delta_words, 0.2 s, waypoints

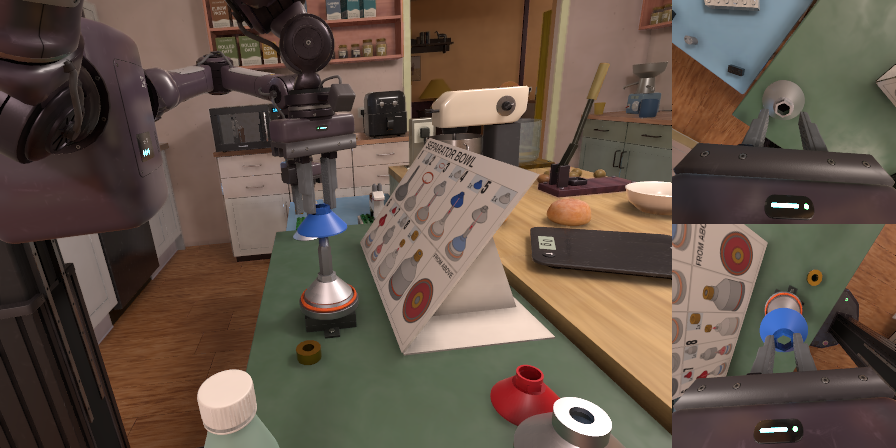R -35 148 544, 0 100 0, -83 0 -55, 24. L -98 270 926, 0 100 0, 64 0 -77, 40. Base. Camera 1179, -2 32 95, 100 7 0

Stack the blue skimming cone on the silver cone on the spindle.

R down 20 tipaway 0 close 6 L left 1 down 13 away 1 tipaway 0 B500500500
